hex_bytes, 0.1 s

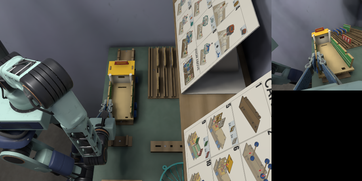R -182 945 595, 3 38 93, 100 0 -3, 5. Base. Camera 1024, -6 82 57, 100 7 0

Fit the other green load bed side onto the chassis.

800800800800800800FFF800800800
